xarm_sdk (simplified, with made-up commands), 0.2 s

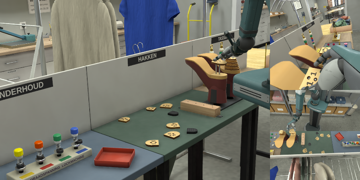R 617 -91 1059, 72 41 -56, 47 -88 -5, 41, tips 15 8 124, 15 84 125, 6 43 73. Base. Camera -924 1005 1440, 89 -36 -28, -39 -92 -4
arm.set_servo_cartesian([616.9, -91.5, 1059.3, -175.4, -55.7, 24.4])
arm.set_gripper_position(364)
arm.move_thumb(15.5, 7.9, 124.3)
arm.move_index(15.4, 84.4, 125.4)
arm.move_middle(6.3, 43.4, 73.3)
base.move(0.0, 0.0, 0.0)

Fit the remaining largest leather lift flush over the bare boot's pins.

arm.set_servo_cartesian([617.8, -91.0, 1059.4, -176.7, -51.6, 27.3])
arm.set_gripper_position(229)
arm.move_thumb(15.5, 19.6, 124.3)
arm.move_index(15.4, 74.9, 125.4)
arm.move_middle(6.3, 43.8, 74.0)
